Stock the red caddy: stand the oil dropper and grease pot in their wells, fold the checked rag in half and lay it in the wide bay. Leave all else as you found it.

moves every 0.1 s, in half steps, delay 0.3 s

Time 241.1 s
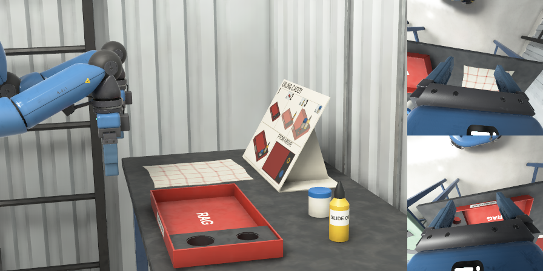C514 R451612609500600500481500598094e384576570 L438615717500600500481500598094e370574679

hold
B501501500
B503503500
L500500500 B507505500
B511508500
B514511500
B517514500
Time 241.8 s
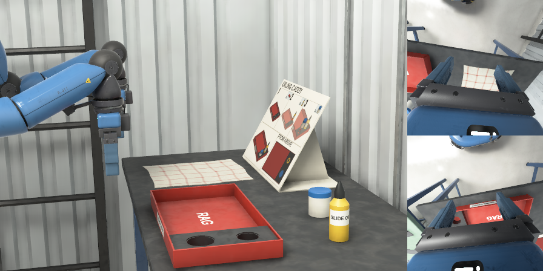C514 R451612610500600500481500598094e385576571 L439614718500600500481500598094e371574680

B520516500
B523519500
B525521500
B528522501
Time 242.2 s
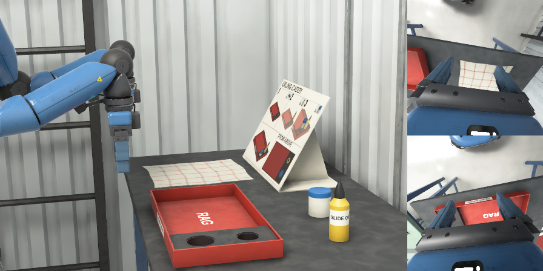C514 R457612616500600500481500598094e390576577 L445614724500600500481500598094e376574685

B530524501
B532526500
B534527500
B535528500
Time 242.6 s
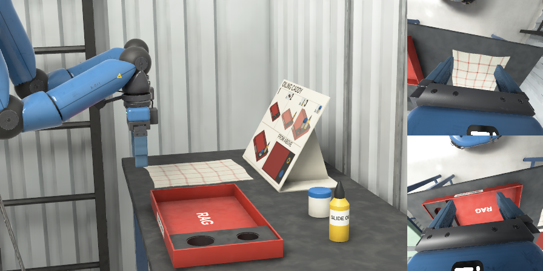C514 R466612628500600500481500598094e399576588 L454614736500600500481500598094e385574696

B536529500
B537530500
B537530501
B537530501
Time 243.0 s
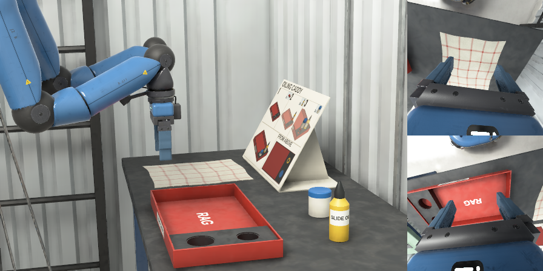C514 R479612643500600500481500598094e412576602 L467615751500600500481500598094e397574711

B537530500
B537530500
B536529500
B534527500
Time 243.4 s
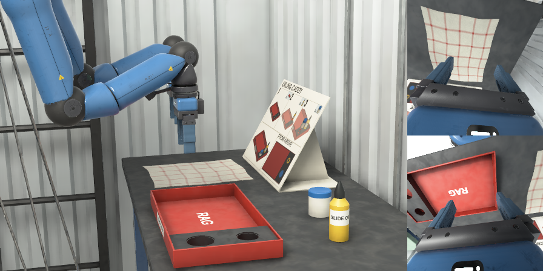C514 R493612659500600500481500598094e425576618 L480615767500600500481500598094e411574727

B533526500
B531525501
B529524500
B526521500
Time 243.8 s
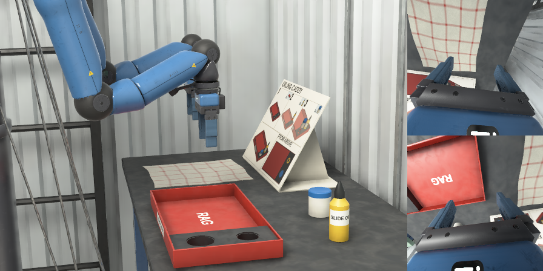C514 R506612675500600500481500598094e438576634 L494615783500600500481500598094e424574743

B524519500
B521517501
B518515500
B515512500
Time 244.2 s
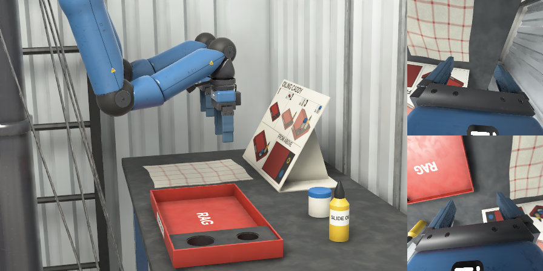C514 R517612687500600500481500598094e449576647 L504615795500600500481500598094e435574756

B512510500
B509507500
B505504500
hold
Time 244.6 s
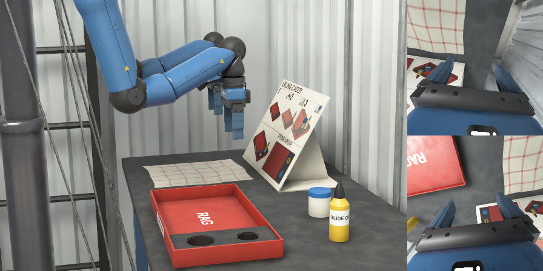C514 R523612695500600500481500598094e456576655 L510615803500600500481500598094e442574764

hold
R497498495
R505502484501502497500
R514506472500506496500
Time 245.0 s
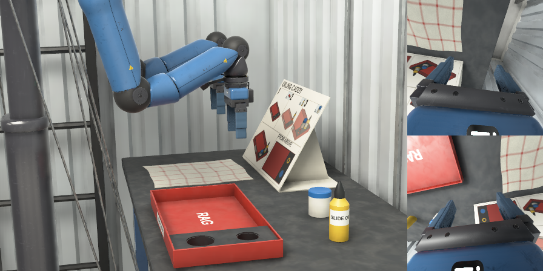C514 R524612697500600500481500598094e458576658 L512615805500600500481500598094e444574766

R522510449498508492500
R531512428499510489500
R534514413499514487500
R536514407499516487500
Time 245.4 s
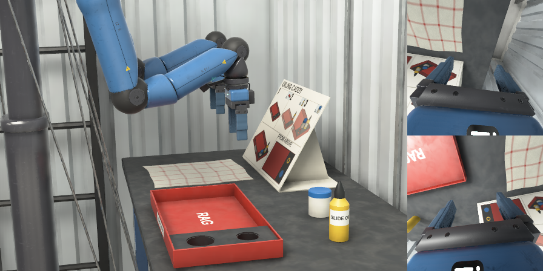C514 R526613692502600500484500599094e457576656 L511615805500600500481500598094e444574766

R537516406498516485500
R538516408498514485500
R537516406498514485500
R539516405498516485500
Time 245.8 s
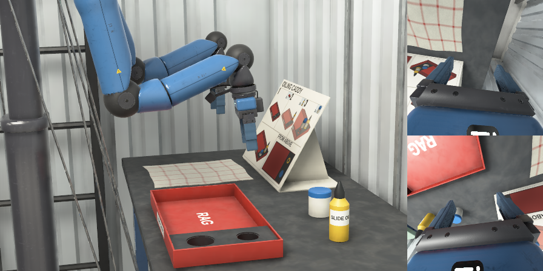C514 R534616673512599499494502600094e453577651 L511615804500600500481500598094e444574766

R538516408498516485500
R537516406498514485500
R537516406498514485500
R537514406498516485500
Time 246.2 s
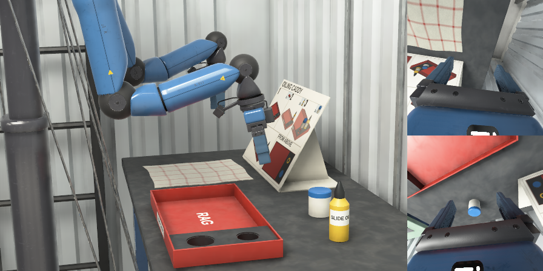C514 R542620652522597497506502600094e451578648 L511615805500600500481500598094e444574766

R537514406497516486500
R539514405497516486500
R537512411498514485500
R532512421499512487500
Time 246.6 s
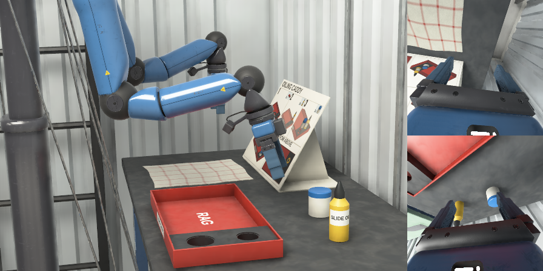C514 R550623631532594493517501598094e452578645 L511615804500600500481500598094e444574766

R524508444500510491500
R516504466499506494500
R507502484
R503500494499502498500
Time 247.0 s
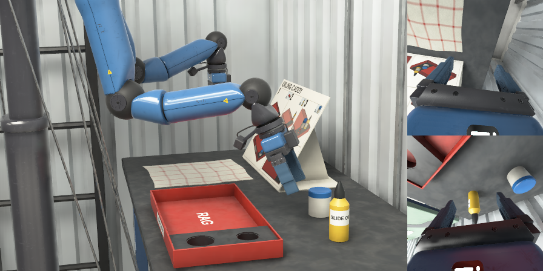C514 R557626613540591489527500596094e456577641 L511615804500600500481500598094e444574766

R501498497
hold
hold
R511508496500500500495
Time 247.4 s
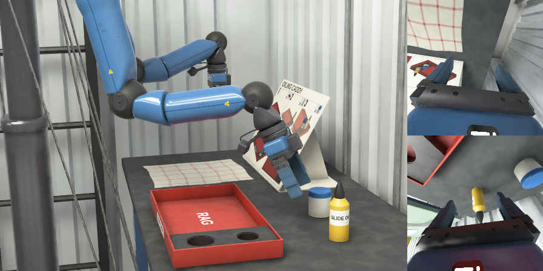C514 R559627609542590487530500596094e458576640 L511615805500600500481500598094e444574766

R526516493500500500484
R544526489
R562534484500500500479
R568536483
R565534482
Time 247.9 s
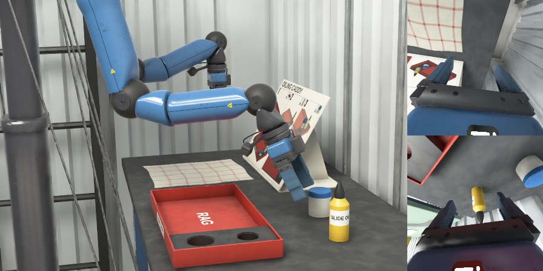C514 R561629608542590487530500596091e461576639 L511615805500600500481500598094e444574766

R557526482
R543516487500498500495
R526508493
R511504496499500498469
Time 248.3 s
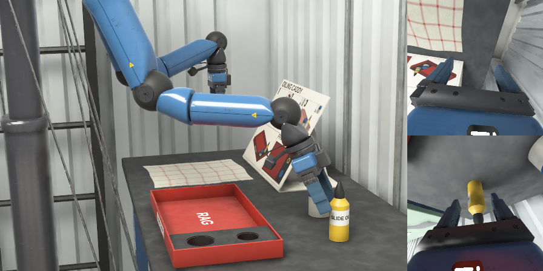C514 R576637604541590487530500595070e476570635 L511615805500600500481500598094e444574766

R505500497
hold
hold
hold
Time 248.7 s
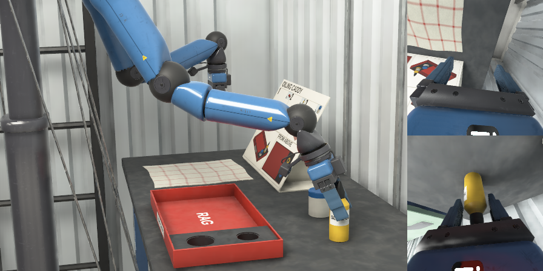C514 R582639602542590487529500596051e484566632 L511615804500600500481500598094e444574766

hold
hold
R501498502
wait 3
R496484500
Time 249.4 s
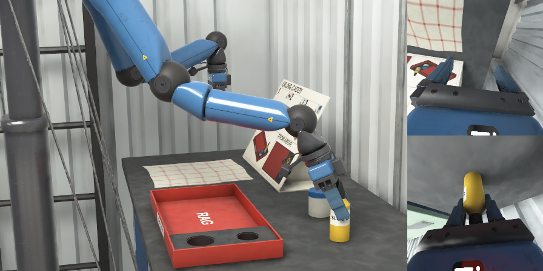C514 R583639602542590487529500596044e484565632 L511615804500600500481500598094e444574766

R493466499
R486444499
R477428499500502500500
R451438498501508502500
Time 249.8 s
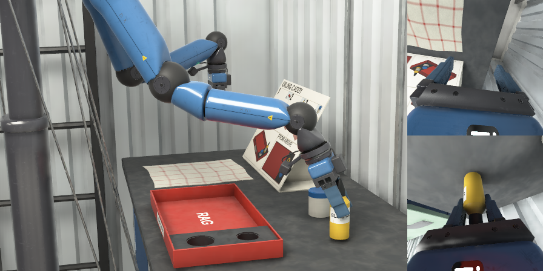C514 R582637602542590487529500596044e484566633 L512615804500600500481500598094e444574766

R426458498500514500500
R409482498500516500500
R403500494500518500500
R400506493500518500500
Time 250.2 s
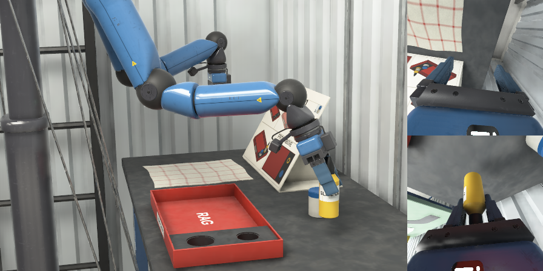C514 R574624602541590486533500594044e476570634 L511615805500600500481500598094e444574766

R401506495499518503500
R409506496499518503500
R418506497500516500500
R440504499500512500500
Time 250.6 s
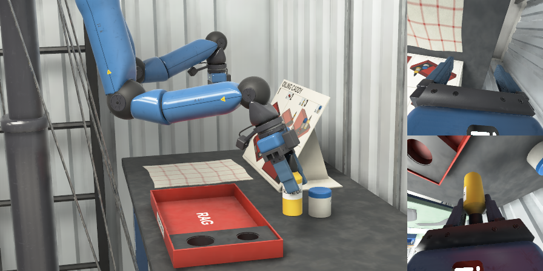C514 R553623601539590481545500589044e457576640 L511615804500600500481500598094e444574766

R463502500500508500500
R483500498
R492502498
hold
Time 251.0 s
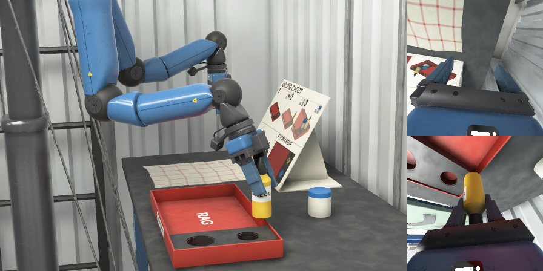C514 R537624601537590477554500584044e443578645 L511615805500600500481500598094e444574766

hold
hold
hold
hold
